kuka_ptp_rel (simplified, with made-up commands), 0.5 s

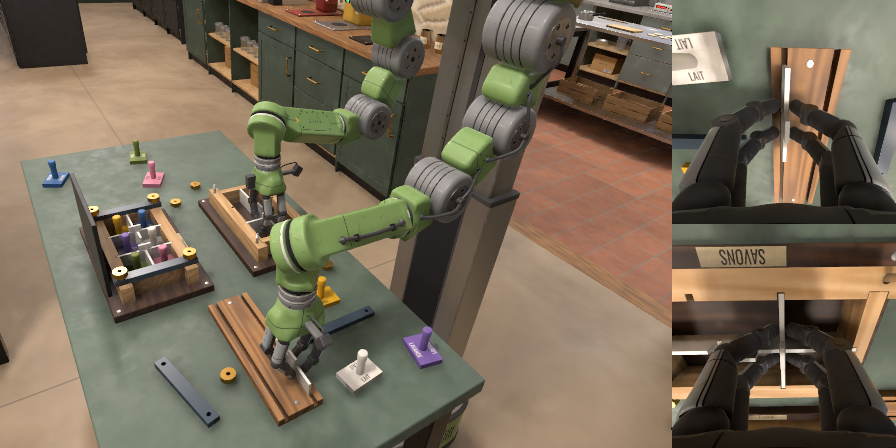R joints -6 -31 47 88 133 131 48, 383 -163 48, 0 1 -100, -1 100 1, 5, tips 19 -11 147, 18 10 147, -18 9 147, -18 -12 147. L joints 5 2 42 52 140 118 -45, 540 238 38, 1 0 -100, 100 -1 1, 10, tips 18 13 147, 18 -13 147, -18 -13 147, -18 13 147. Torso joints 829. Base. Camera 839 705 697, -51 -66 -55, -82 56 9

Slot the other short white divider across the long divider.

R: PTP_REL {A1 0.54, A2 -2.46, A3 7.60, A4 -0.28, A5 -6.20, A6 8.89, A7 -6.72}
R: GRIP(19.6)
R: SET_thumb({thumb_x 0.0, thumb_y -4.5, thumb_z -0.1})
R: SET_index({index_x 0.0, index_y 4.4, index_z -0.1})
R: SET_middle({middle_x 0.0, middle_y 5.2, middle_z 0.0})
R: SET_ring({ring_x 0.0, ring_y -4.7, ring_z -0.2})
L: GRIP(0.3)
L: SET_thumb({thumb_x 0.0, thumb_y -7.9, thumb_z -1.7})
L: SET_index({index_x 0.0, index_y 7.9, index_z -2.3})
L: SET_middle({middle_x 0.0, middle_y 8.3, middle_z -2.5})
L: SET_ring({ring_x 0.0, ring_y -8.7, ring_z -2.4})
